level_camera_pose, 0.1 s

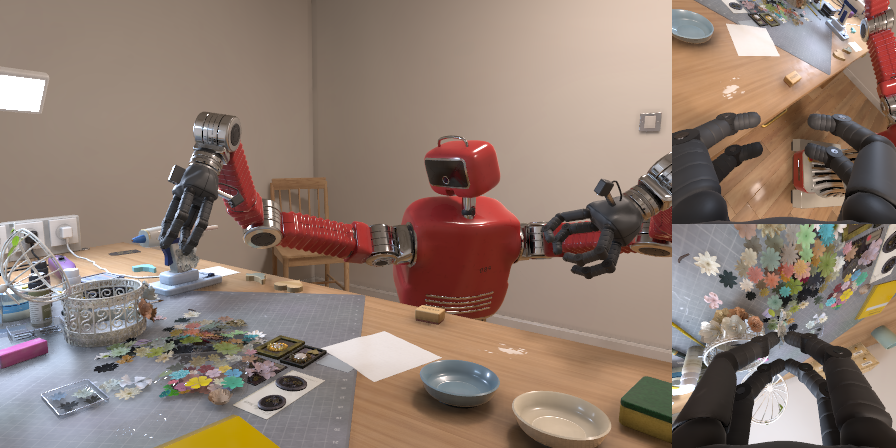R -283 169 843, -23 84 -49, 59 -28 -75, 3, tips 18 -11 147, 18 8 146, -18 7 147, -18 -5 147. L 402 198 862, -79 61 11, -14 -35 93, 46, tips 18 31 130, 18 -31 131, -18 -31 130, -18 31 130. Camera 331, 0 16 99, 100 0 0
R429542461477584451559472425003t500500500i500500500m500500500r500500500 L600550466421561511486465593046t500500500i500500500m500500500r500500500

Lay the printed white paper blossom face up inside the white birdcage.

R416543461470583453554475420000t500504497i500494498m500493497r500507497 L600549466
